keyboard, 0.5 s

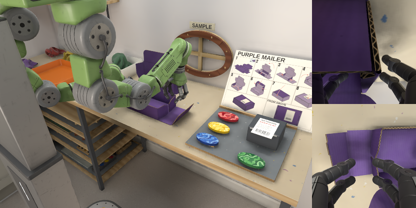R 49 570 1001, -13 98 12, -76 -17 63, 29, tips 19 -23 147, 18 23 146, -18 24 146, -18 -25 146. L -150 642 1182, 37 78 51, -78 -4 63, 65, tips 18 39 147, 18 -42 147, -18 -38 147, -18 39 147. Base. Camera 682, -4 51 86, 100 7 0

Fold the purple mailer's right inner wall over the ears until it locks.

R> d47 f36 s39 i9 j11 index 0 0 1 middle 0 -1 0 ring 0 3 1 L> a1 f11 s3 k3 j4 z15 thumb 0 3 0 index 0 1 0 middle 0 -3 0 ring 0 2 0
